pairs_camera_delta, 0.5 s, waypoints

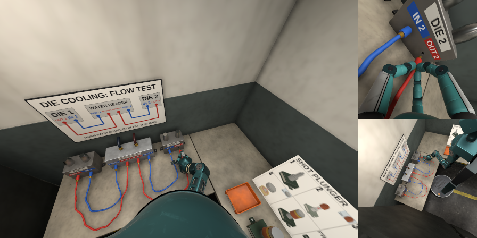R 19 253 853, -22 -30 93, 78 -63 -2, 5, tips 0 -12 152, 5 3 149, -12 7 152. Base. Camera 851, 0 -68 -73

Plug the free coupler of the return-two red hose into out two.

position x=-2 y=-3 z=+0 rotation rx=+0.1 ry=-0.2 rz=-0.2 grip=-5 thumb thumb_x=+0 thumb_y=+11 thumb_z=-6 index index_x=-7 index_y=-5 index_z=-5 middle middle_x=+14 middle_y=-8 middle_z=-8 | base forward=+0 left=+0 turn_left=+0.0
